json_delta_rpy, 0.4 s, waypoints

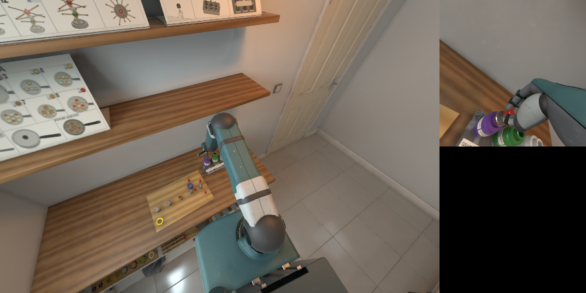R 678 26 194, 0 0 -100, 100 2 0, 8, tips 16 35 124, 21 57 125, 4 58 125. Base. Camera 13 148 1059, 61 -21 -76, -33 -94 0

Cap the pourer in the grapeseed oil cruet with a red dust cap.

{"arm": {"position": {"x": 0.2, "y": 0.1, "z": -3.0}, "rotation": {"roll": 0.0, "pitch": -0.1, "yaw": 0.0}, "grip": 0.00, "thumb": {"thumb_x": 0.0, "thumb_y": 6.0, "thumb_z": -2.0}, "index": {"index_x": -1.0, "index_y": -3.1, "index_z": -1.0}, "middle": {"middle_x": 0.3, "middle_y": -3.1, "middle_z": -1.3}}, "base": {"forward": 0.2, "left": 0.0, "turn_left": 0.0}}
